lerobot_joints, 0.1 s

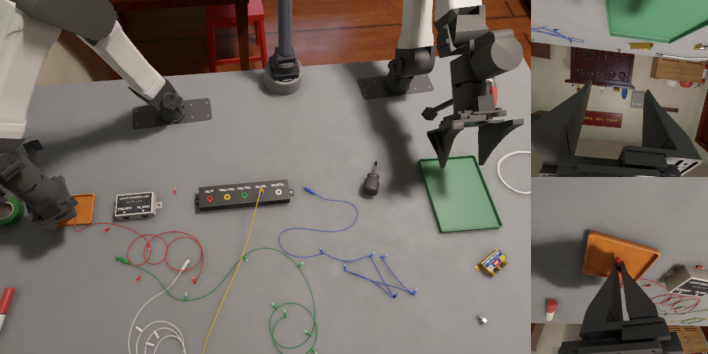R joints -45 14 111 50 76 -72, 288 -529 20, 23 12 -97, -45 89 0, 6. L joints -2 -42 156 1 85 -7, 354 298 114, 91 -7 -42, 11 99 8, 75. Camera 598 -158 713, -41 8 -91, 16 99 1
{"right_j1.pos": -45.3, "right_j2.pos": 13.5, "right_j3.pos": 111.5, "right_j4.pos": 50.4, "right_j5.pos": 75.9, "right_j6.pos": -71.8, "right_grip.pos": 9, "left_j1.pos": -1.6, "left_j2.pos": -42.1, "left_j3.pos": 156.1, "left_j4.pos": 0.9, "left_j5.pos": 84.7, "left_j6.pos": -7.4, "left_grip.pos": 100}

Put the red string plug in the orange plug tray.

{"right_j1.pos": -45.2, "right_j2.pos": 13.7, "right_j3.pos": 112.0, "right_j4.pos": 49.5, "right_j5.pos": 75.9, "right_j6.pos": -71.6, "right_grip.pos": 0, "left_j1.pos": -1.6, "left_j2.pos": -42.1, "left_j3.pos": 156.1, "left_j4.pos": 0.9, "left_j5.pos": 84.7, "left_j6.pos": -7.4, "left_grip.pos": 100}
